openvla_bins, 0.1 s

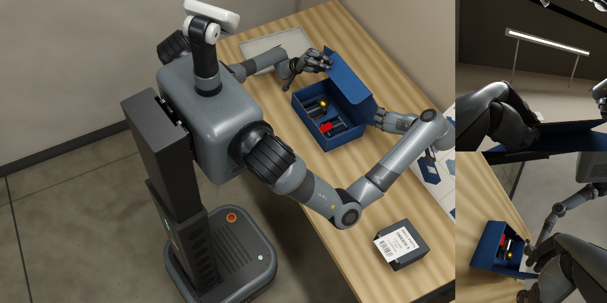R 526 -101 1450, 17 -29 94, -98 -13 13, 40, tips 17 18 123, 26 75 125, 6 75 124, -15 76 121. L 361 -306 1608, 86 29 -42, 25 47 85, 0, tips 15 -37 123, 24 -50 125, 6 -55 123, -14 -43 57. Base. Camera 2219, -5 -54 -84

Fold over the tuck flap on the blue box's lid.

128 128 128 128 128 128 107 128 128 128 128 128 128 128 128 128 128 128 128 128 127 127 127 125 129 0 128 129 129 128 127 129 128 127 128 128 128 128 128 128 128
